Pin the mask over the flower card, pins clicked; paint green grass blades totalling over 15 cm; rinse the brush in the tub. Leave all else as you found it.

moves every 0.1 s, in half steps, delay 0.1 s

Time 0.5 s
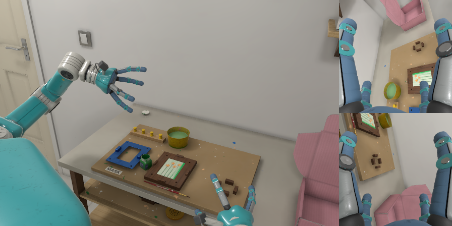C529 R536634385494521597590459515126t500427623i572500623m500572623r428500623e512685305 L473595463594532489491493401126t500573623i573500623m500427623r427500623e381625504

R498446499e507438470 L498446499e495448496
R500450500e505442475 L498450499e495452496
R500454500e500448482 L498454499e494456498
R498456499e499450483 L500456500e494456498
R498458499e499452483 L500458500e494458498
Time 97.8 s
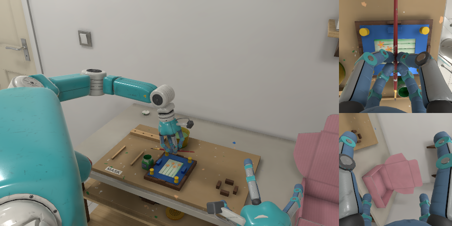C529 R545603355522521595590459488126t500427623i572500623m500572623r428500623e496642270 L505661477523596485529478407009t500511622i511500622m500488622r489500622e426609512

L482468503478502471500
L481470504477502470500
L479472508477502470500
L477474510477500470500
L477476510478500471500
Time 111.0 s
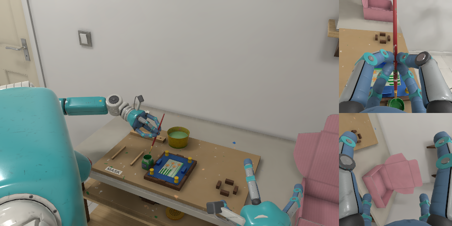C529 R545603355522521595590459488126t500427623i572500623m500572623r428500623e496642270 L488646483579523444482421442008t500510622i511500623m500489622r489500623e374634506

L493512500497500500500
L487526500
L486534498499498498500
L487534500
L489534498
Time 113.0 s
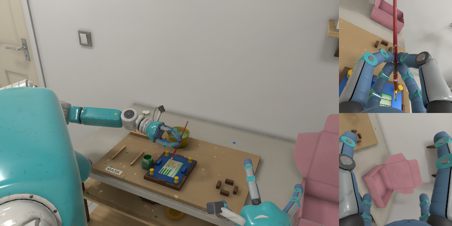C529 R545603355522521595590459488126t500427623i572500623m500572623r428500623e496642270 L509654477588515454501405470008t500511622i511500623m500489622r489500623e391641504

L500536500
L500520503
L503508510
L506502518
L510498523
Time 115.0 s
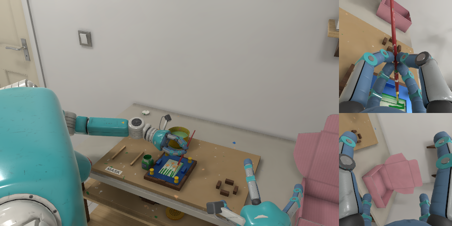C529 R545603355522521595590459488126t500427623i572500623m500572623r428500623e496642270 L515663481588515455503404472008t500510622i511500623m500489622r489500622e397648498

L509488516i492501495m501505497r507501497
L502478506i492501496m501505498r507501497
L498462501i493501496m501505498r508501496
L500448503
L505432516507504500500
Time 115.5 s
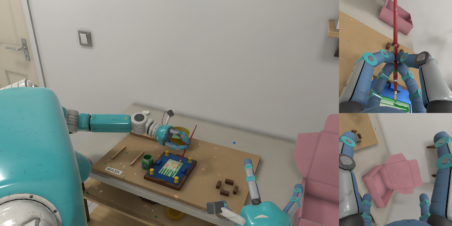C529 R545603355522521595590459488126t500427623i572500623m500572623r428500623e496642270 L517659484588515455503404472008t500511622i511500622m500489622r489500622e399645500

L508426531514508499500
L511446544523512498500
L512472556529514498500
L511486562530516497500
L511490562530514497500
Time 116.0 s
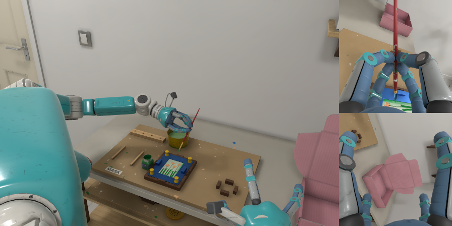C529 R545603355522521595590459488126t500427623i572500623m500572623r428500623e496642270 L520645495584523451498411454008t500511622i510500622m500489622r489500622e405633508

L510494560530514497500
L509494561533514498500
L507496560532512496500
L506498558529510496500i494501497m500506497r507501497
L504502545523508498500
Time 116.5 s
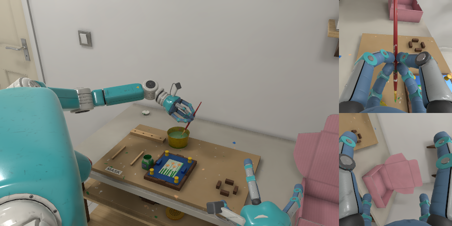C529 R545603355522521595590459488126t500427623i572500623m500572623r428500623e496642270 L522644510579534449489426434008t500511622i510500622m500489622r489500622e413627509

L503504530516506498500
L501504514509504498500
hold
hold
hold
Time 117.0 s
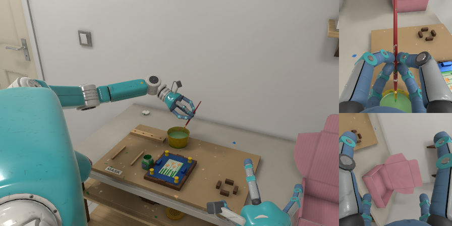C529 R545603355522521595590459488126t500427623i572500623m500572623r428500623e496642270 L523646518577539450484436425008t500511622i511500622m500489622r489500622e419624509

hold
L488516511499498498500
L478536521498498497500
L474550522496500498500
L476552515
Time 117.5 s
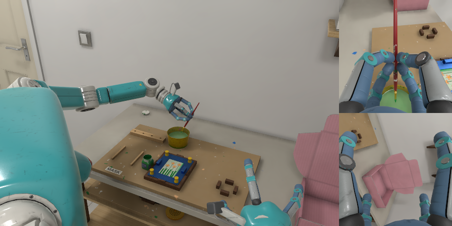C529 R545603355522521595590459488126t500427623i572500623m500572623r428500623e496642270 L521649520578538450484435426008t500511622i511500622m500489622r489500622e418626509

L492538503
L508520497
L513506508
L508500521
L487496522
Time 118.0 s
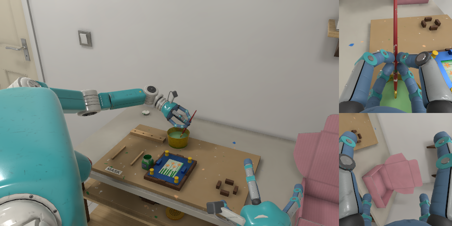C529 R545603355522521595590459488126t500427623i572500623m500572623r428500623e496642270 L520658522578537449483434426008t500511622i511500622m500489622r489500622e421629506

L468496514
L462498493i494501497r507501496
L475496474i494501498r507501496
L496496465i494501497r507501496
L516496468
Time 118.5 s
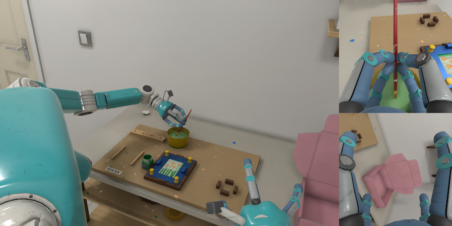C529 R545603355522521595590459488126t500427623i572500623m500572623r428500623e496642270 L514658523578537450484434426008t500511622i511500622m500489622r489500622e415630508

L531498484
L536498505
L524498525i494501498r507501497
L502498533i494501498r507501497
L479496528i494501497r507501497
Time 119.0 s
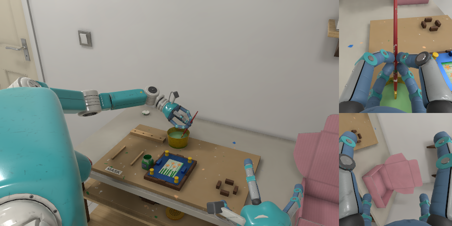C529 R545603355522521595590459488126t500427623i572500623m500572623r428500623e496642270 L521659522578537449483434427008t500511622i511500622m500489622r489500622e422629506

L464496515i494501497r507501497
L464498495i494501496r507501496
L475496474i494501497r507501497
L496496465i494501497r507501497
L516496468i494501497r507501496
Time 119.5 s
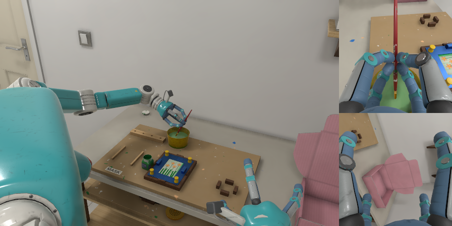C529 R545603355522521595590459488126t500427623i572500623m500572623r428500623e496642270 L514658522578537450484434426008t500511622i511500622m500489622r489500622e413630508

L531498484i494501497r507501496
L536498505i494501497r507501496
L522496526i494501497r507501497
L502496533i494501497m500507496r507501496
L479496528i494501497r507501496
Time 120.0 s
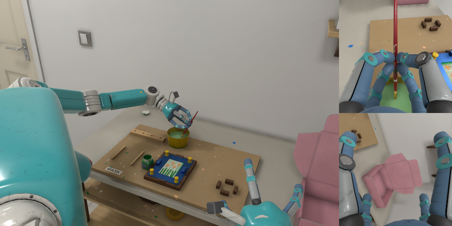C529 R545603355522521595590459488126t500427623i572500623m500572623r428500623e496642270 L521658522578537449483434427008t500511622i511500622m500489622r489500622e422629506

L466496515i494501497r507501496
L464498495i494501497m500506497r507501497
L475498474i494501497r507501497
L495498464i494501497r507501497
L516496468i494501497r507501496
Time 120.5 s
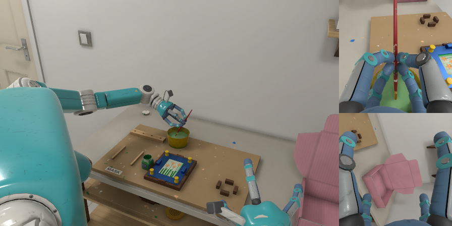C529 R545603355522521595590459488126t500427623i572500623m500572623r428500623e496642270 L514658523578537450484434426008t500511622i511500622m500489622r489500622e415630508

L531498484i494501497r507501496
L536498505t500497498i494501497r507501496
L522496526i494502497r507501497
L504496535i494502497r507501497
L479496528t500497499i494502497r507502497
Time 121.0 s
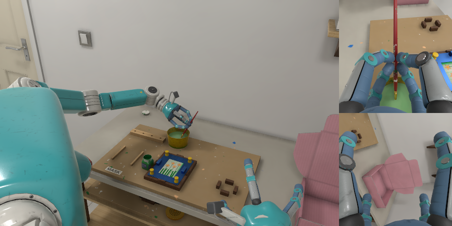C529 R545603355522521595590459488126t500427623i572500623m500572623r428500623e496642270 L521658522578537449483434427008t500511622i511500622m500489622r489500622e422629506

L465496514i494502497r507502496
L462498493i494502497r507502496
L475496474i494502497r507502496
L496496465i494502497r507502497
L516498468i494502497r507502497
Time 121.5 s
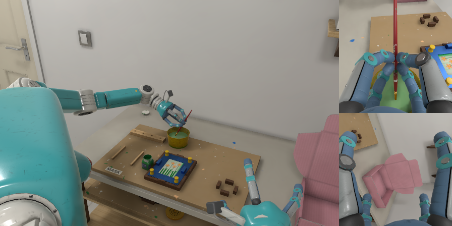C529 R545603355522521595590459488126t500427623i572500623m500572623r428500623e496642270 L514658523578537450484434426008t500511622i511500622m500489622r489500622e415630508

L531498484i494502497r507502497
L534498505i494502497r507502496
L518496521i494502497r507502496
L498494524i494502497r507502496
L492478509i494502497r507502497
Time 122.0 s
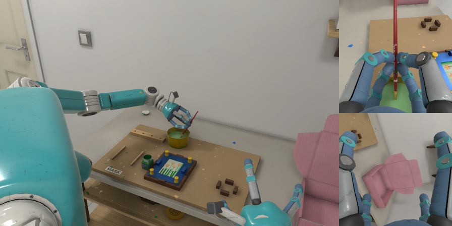C529 R545603355522521595590459488126t500427623i572500623m500572623r428500623e496642270 L520658521578537449483434427008t500511622i511500622m500489622r489500622e421629506

L496460491i494502497r507502497
L505454484i494502497m499505497r507502497
L510454487i494502497m499505497r507502496
L513456488i494502497r507502496
L512462489t500496498i494502497m499506497r507502496
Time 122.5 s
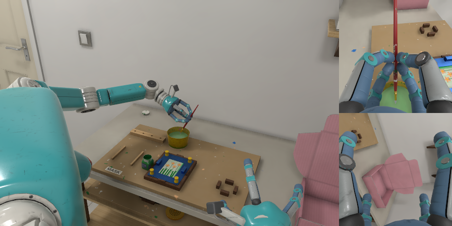C529 R545603355522521595590459488126t500427623i572500623m500572623r428500623e496642270 L521650520578537449483434426008t500511622i511500622m500489622r489500622e418626508

L506476495i494502497r507502497
Li494502497r507502497
Li494502497m499506498r507502497
Li494502497r507502496
L499496498i494502497m499506497r507502496
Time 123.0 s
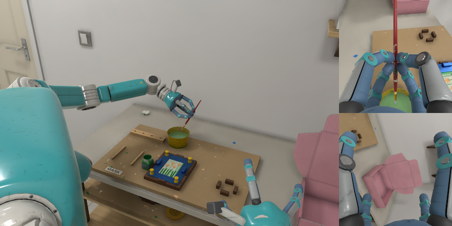C529 R545603355522521595590459488126t500427623i572500623m500572623r428500623e496642270 L522645519578537449484434426008t500510622i511500622m500489622r489500622e419624509

Li494502497m499506497r507502496e496486508
Li494502497m499506497r507502497e492470516
L497496500502500499500i494502497m499506497r507502497e490466517
Li494502497m499506497r507502497e494466515
Li494502497m499506497r507502496e497466512
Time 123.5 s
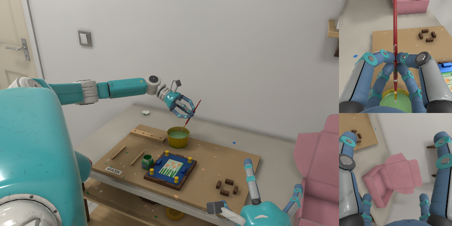C529 R545603355522521595590459488126t500427623i572500623m500572623r428500623e496642270 L522645519578537449483435426008t500510622i511500622m500489622r489500622e417618512

Li494502497m499506497r507502496e501464512
Li494502497m499506497r507502496e506464511
Li494502497m499506497r507502497e503468508
Li494502497m499506497r507502497e508470507
Li494502497m499506497r507502497e506468505
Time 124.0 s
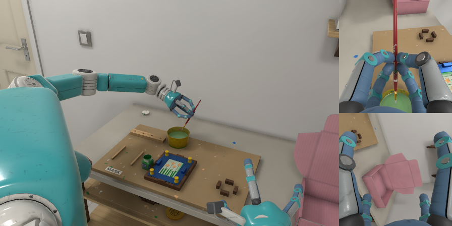C529 R545603355522521595590459488126t500427623i572500623m500572623r428500623e496642270 L522645519578537449483434426008t500510622i511500622m500489622r489500622e418610515

Li494502497m499506497r507502496e508470504
Li494502497m499506497r507502496e510470503
Li494502497m499506497r507502496e511470502
Li494502497m499506497r507502497e513472500
L498496501i494502497m499506497r507502497
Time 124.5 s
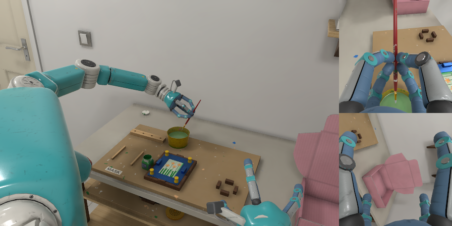C529 R545603355522521595590459488126t500427623i572500623m500572623r428500623e496642270 L522645519578537450483434426008t500510622i511500622m500489622r489500622e420602516

L498496501i494502497m499506497r507502497
Li494502497m499506497r507502496
Li494502497m499506497r507502496
Li494502497m499506497r507502496
L499498498501498502500i494502497m499506497r507502497
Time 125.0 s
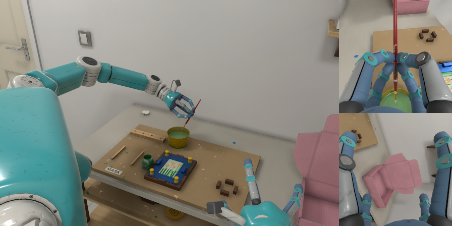C529 R545603355522521595590459488126t500427623i572500623m500572623r428500623e496642270 L522645519578537450483434427008t500510622i511500622m500489622r489500622e421600515

L498498494502490503500i494502497m499506497r507502497
L497498490505482504500i494502497m499506497r507502497
L495498484506472505500i494502497m499506497r507502496
L496500481507466510500i494502497m499506497r507502496
L496500478507464510500i494502497m499506497r507502496
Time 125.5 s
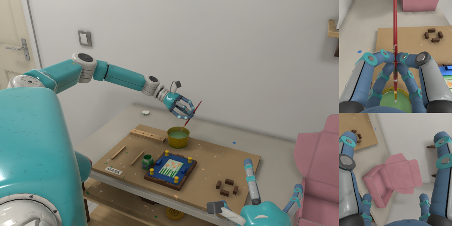C529 R545603355522521595590459488126t500427623i572500623m500572623r428500623e496642270 L522645517583541461495436423008t500510622i511500622m500489622r489500622e415596517

L498500477507464510500i494502497m499506497r507502497
L496500475507464510500i494502497m499506497r507502497
L498500474506464511500i494502497m499506497r507502497
L497502472504464512500i494502497m499506497r507502496
L497502472504464512500i494502497m499506497r507502496e540452483
